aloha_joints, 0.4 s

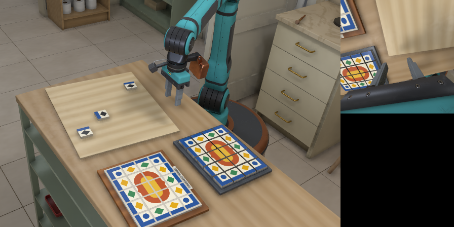R joints -21 -1 98 -1 83 -146, 611 192 991, 0 1 -100, -22 -98 -1, 53. Camera 1524 989 1824, -60 -53 -60, -71 70 9
[-0.370, -0.013, 1.710, -0.012, 1.443, -2.552, 0.48]

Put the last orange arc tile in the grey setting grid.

[-0.353, -0.021, 1.719, -0.018, 1.445, -2.566, 0.48]
